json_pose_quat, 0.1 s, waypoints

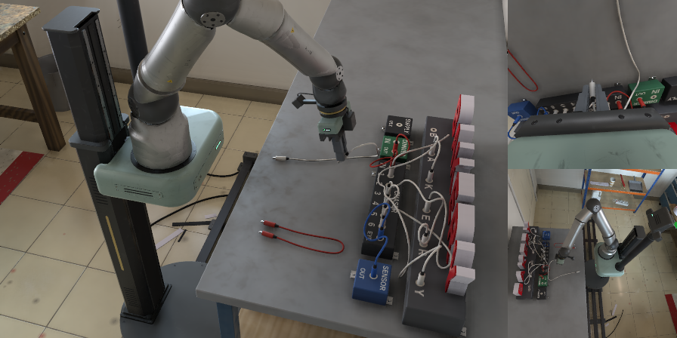R 474 96 926, 23 -4 -97, 13 99 -1, 11. Base. Camera 589 -947 1764, -24 72 -65, 96 28 -4
{"arm": {"position": [0.474, 0.096, 0.926], "rotation": [0.116, 0.066, 0.991, -0.011], "gripper": 0.011}, "base": [0.000, 0.000, 0.000]}

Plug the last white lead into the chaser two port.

{"arm": {"position": [0.488, 0.093, 0.930], "rotation": [0.159, 0.079, 0.984, -0.017], "gripper": 0.000}, "base": [0.000, 0.001, 0.000]}
